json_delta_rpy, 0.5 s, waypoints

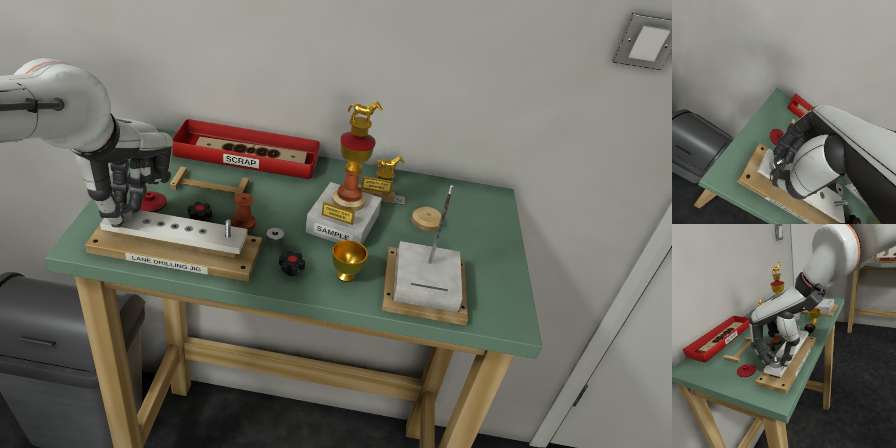R 685 81 932, 4 1 -100, 98 19 4, 20, tips 22 43 176, 34 85 178, 9 83 179, -14 61 79, -31 59 72. Camera 79 -402 1513, 76 18 -62, 31 -94 11

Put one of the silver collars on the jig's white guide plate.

{"arm": {"position": {"x": -0.7, "y": -0.3, "z": -1.4}, "rotation": {"roll": 0.0, "pitch": 0.1, "yaw": 0.0}, "grip": 0.16, "thumb": {"thumb_x": 0.0, "thumb_y": -1.1, "thumb_z": 0.0}, "index": {"index_x": 0.0, "index_y": 1.2, "index_z": 0.1}, "middle": {"middle_x": -0.2, "middle_y": 1.0, "middle_z": 0.1}, "ring": {"ring_x": -0.4, "ring_y": -0.3, "ring_z": 0.2}, "little": {"little_x": 0.7, "little_y": -0.4, "little_z": 0.6}}}
